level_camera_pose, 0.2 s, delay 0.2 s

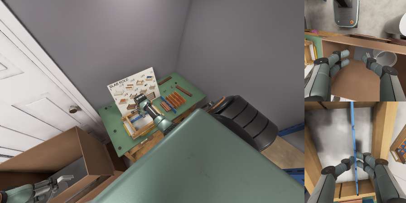R -90 773 434, -5 100 8, -57 -9 81, 0, tips 0 -8 145, 12 8 146, -12 8 146. L -419 546 -50, 11 99 8, -76 13 -64, 28, tips 0 23 145, 12 -22 146, -12 -22 146. Base. Camera 1687, 0 80 60, 100 0 0
R477693358495600508443491581000t500500500i500500500m500500500 L395636238511599508424513436028t500500500i500500500m500500500 B500500500

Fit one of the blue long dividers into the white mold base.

R477693359495600508443491581002t500497500i500503500m500503500 L395636238510599508424513436028
